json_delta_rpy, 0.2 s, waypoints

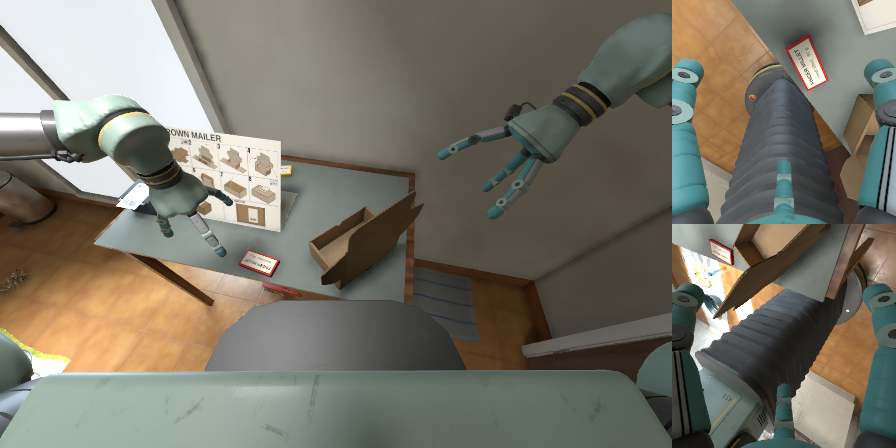R 418 -273 363, -10 54 -84, -58 -72 -39, 142, tips 0 -82 147, 71 41 147, -71 41 147. L 396 295 247, 0 0 -100, 94 -35 0, 142, tips 0 82 146, 71 -41 147, -71 -41 146. Base. Head 0 54. Camera 99 -1 666, 59 0 -81, 0 -100 0

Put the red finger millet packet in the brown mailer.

{"right": {"position": {"x": 0.5, "y": 0.3, "z": -0.2}, "rotation": {"roll": 0.0, "pitch": 0.1, "yaw": 0.0}, "thumb": {"thumb_x": 0.0, "thumb_y": -0.3, "thumb_z": 0.1}, "index": {"index_x": -0.4, "index_y": -0.2, "index_z": 0.0}, "middle": {"middle_x": -0.2, "middle_y": 0.1, "middle_z": 0.1}}, "left": {"position": {"x": 1.2, "y": -7.1, "z": -20.7}, "rotation": {"roll": 0.2, "pitch": 0.0, "yaw": 0.0}, "grip": 0.92, "thumb": {"thumb_x": 0.0, "thumb_y": -11.0, "thumb_z": 0.0}, "index": {"index_x": -9.5, "index_y": 5.0, "index_z": 0.0}, "middle": {"middle_x": 9.5, "middle_y": 5.0, "middle_z": 0.0}}, "base": {"forward": 0.7, "left": 0.2, "turn_left": 0.0}, "head": {"pan": -0.2, "tilt": -0.1}}
